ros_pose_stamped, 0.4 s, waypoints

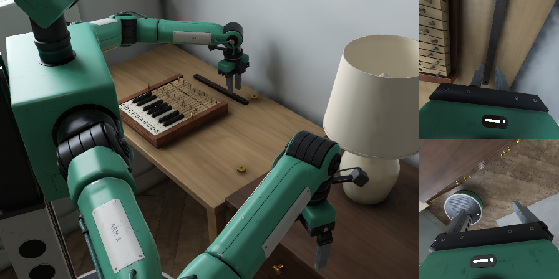R 416 -479 1058, 0 0 -100, 0 -100 0, 110. L 625 434 823, 0 0 -100, 92 39 0, 27. Base. Camera 61 -1060 1824, 23 76 -61, 94 -33 -5
right_pose: {position: {x: 0.4164, y: -0.4789, z: 1.0582}, orientation: {x: -1.000, y: 0.000, z: 0.001, w: 0.000}}
right_gripper: {position: 0.1100}
left_pose: {position: {x: 0.6248, y: 0.4340, z: 0.8235}, orientation: {x: -0.553, y: -0.833, z: 0.002, w: 0.001}}
left_gripper: {position: 0.0273}
base: {forward: 0.0000, left: 0.0000, turn_left: 0.000}

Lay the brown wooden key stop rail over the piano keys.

right_pose: {position: {x: 0.4163, y: -0.4787, z: 1.0583}, orientation: {x: -1.000, y: 0.000, z: 0.001, w: 0.001}}
left_pose: {position: {x: 0.6234, y: 0.4338, z: 0.7984}, orientation: {x: -0.553, y: -0.833, z: 0.001, w: -0.005}}
